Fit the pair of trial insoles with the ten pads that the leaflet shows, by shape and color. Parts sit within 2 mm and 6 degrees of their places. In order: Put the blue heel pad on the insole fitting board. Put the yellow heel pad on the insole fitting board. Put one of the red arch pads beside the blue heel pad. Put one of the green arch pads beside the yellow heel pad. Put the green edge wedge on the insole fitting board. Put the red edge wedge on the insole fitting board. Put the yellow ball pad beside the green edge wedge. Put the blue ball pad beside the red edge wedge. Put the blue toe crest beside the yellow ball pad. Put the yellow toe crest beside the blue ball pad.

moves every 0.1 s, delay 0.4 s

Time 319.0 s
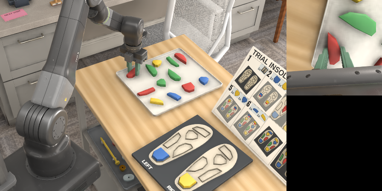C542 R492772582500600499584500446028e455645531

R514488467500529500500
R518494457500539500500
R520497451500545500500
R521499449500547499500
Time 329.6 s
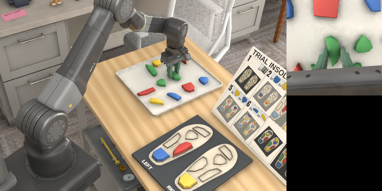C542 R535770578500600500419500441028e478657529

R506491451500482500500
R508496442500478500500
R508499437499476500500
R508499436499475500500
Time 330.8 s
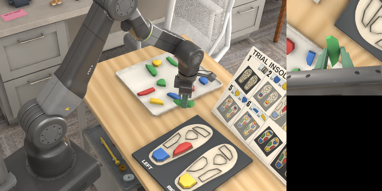C542 R543761516500600500491500400028e483635495

R508499437500475500500
R508499438500476500500
R507500441499477499500
R506501448499479499500
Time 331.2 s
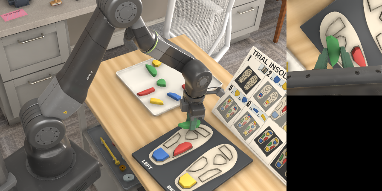C542 R546760491500600500525500403028e485632485

R504504464499486500500
R502507481499492500500
R500507493
R499504498
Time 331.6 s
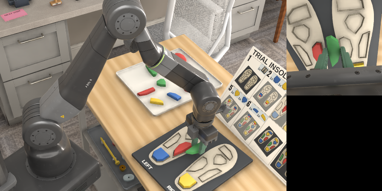C542 R550761462500600500560500420028e490632468

R499501500
R499500500
hold
hold
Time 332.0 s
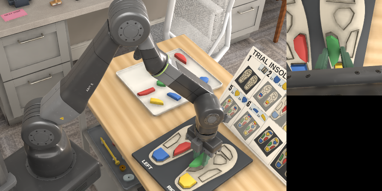C542 R551764457500600500566500425028e492633466

hold
hold
R498499501
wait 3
R498502500
R498505501
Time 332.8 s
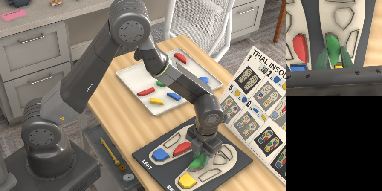C542 R551764457500600500566500424028e493634466

R499506501
R499506500
R499506500
R499504500
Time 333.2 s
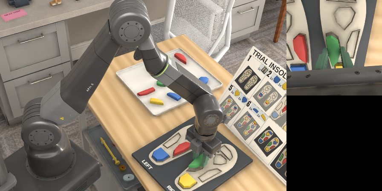C542 R550765457500600500566500424028e493634466

R499502500
R499502500
hold
hold
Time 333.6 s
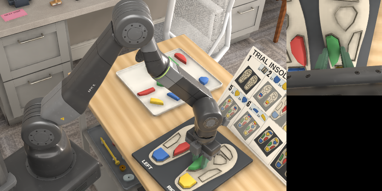C542 R550768457500600500566500424028e495636466

hold
R499499500500500500510
R499499500500500500509
hold
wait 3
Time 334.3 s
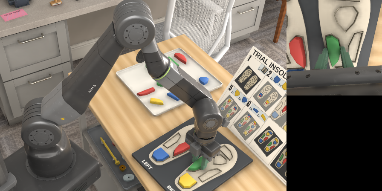C542 R550769457500600500566500424028e495636466

R499497500
R499494500
R499488500
R498481501
R497481509500503500500
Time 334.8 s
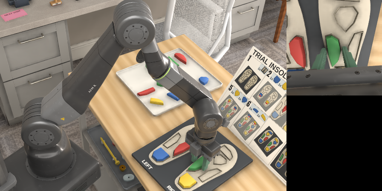C542 R550769457500600500566500424037e495636466

R496488523500508500500
R495494538500513500500
R494498551500517500500
R493499559500520500500
